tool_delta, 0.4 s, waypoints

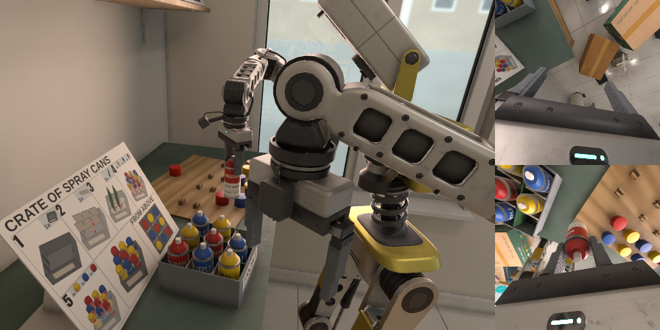R -20 361 851, 0 100 1, -50 0 87, 46. L 64 258 327, 0 100 0, 68 0 -73, 110. Base. Camera 566, 2 38 92, 100 -6 0

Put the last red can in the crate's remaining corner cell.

R537348478500500500488 L500500500 B500500500
